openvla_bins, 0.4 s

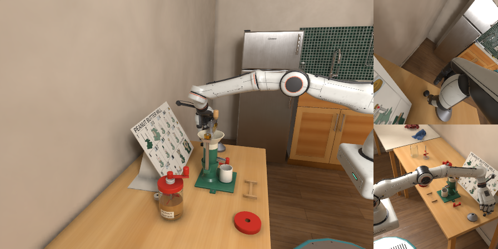R 91 55 1305, 2 94 34, 37 -32 87, 22, tips 22 36 177, 22 97 179, 9 62 105, -14 57 94, -31 55 84. Base. Camera 568, -1 -94 -34

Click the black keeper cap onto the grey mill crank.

127 135 130 128 126 129 40 128 128 128 128 128 128 128 128 128 128 128 128 128 128 128 128 128 128
